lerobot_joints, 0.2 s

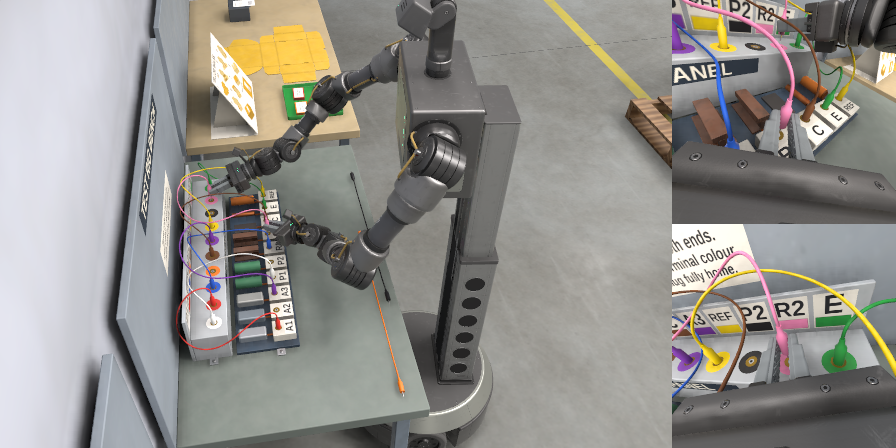R joints 49 29 -94 64 25 -13 -108, 728 -196 145, 89 35 -29, 37 -93 1, 12. L joints 31 8 -94 70 36 -19 -136, 533 -86 82, 77 -56 -30, -59 -81 0, 12. Torso joints 910. Base. Camera 290 1429 1494, 1 -73 -68, -100 0 -2
{"right_j1.pos": 49.1, "right_j2.pos": 29.0, "right_j3.pos": -93.6, "right_j4.pos": 63.7, "right_j5.pos": 24.8, "right_j6.pos": -12.6, "right_j7.pos": -108.4, "right_grip.pos": 11, "left_j1.pos": 31.1, "left_j2.pos": 7.8, "left_j3.pos": -93.8, "left_j4.pos": 70.2, "left_j5.pos": 35.6, "left_j6.pos": -19.3, "left_j7.pos": -136.0, "left_grip.pos": 11, "t1.pos": 910.3, "forward.pos": 0.0, "left.pos": 0.0, "turn_left.pos": 0.0}

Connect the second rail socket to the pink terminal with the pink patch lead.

{"right_j1.pos": 48.5, "right_j2.pos": 28.1, "right_j3.pos": -93.4, "right_j4.pos": 61.7, "right_j5.pos": 25.2, "right_j6.pos": -11.2, "right_j7.pos": -107.9, "right_grip.pos": 0, "left_j1.pos": 31.0, "left_j2.pos": 7.5, "left_j3.pos": -93.8, "left_j4.pos": 69.0, "left_j5.pos": 35.5, "left_j6.pos": -18.4, "left_j7.pos": -135.5, "left_grip.pos": 0, "t1.pos": 910.3, "forward.pos": -0.1, "left.pos": 0.0, "turn_left.pos": 0.0}
